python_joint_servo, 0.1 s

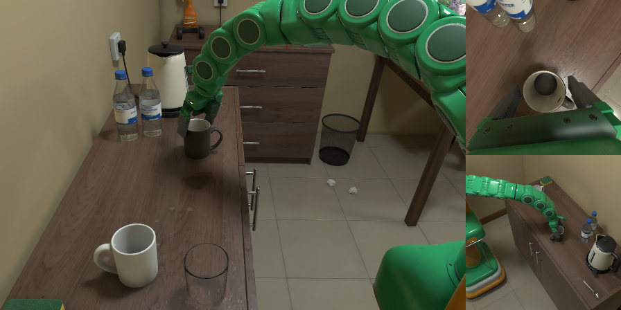R joints -86 14 26 14 136 -18 16, 538 613 93, 24 24 -94, 71 -71 0, 94. Camera -396 547 605, 84 -4 -55, -2 -100 4
arm.servo_j([-1.504, 0.241, 0.459, 0.243, 2.376, -0.315, 0.271])
arm.gripper.move(0.094)

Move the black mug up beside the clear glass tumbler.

arm.servo_j([-1.501, 0.242, 0.460, 0.246, 2.368, -0.310, 0.280])
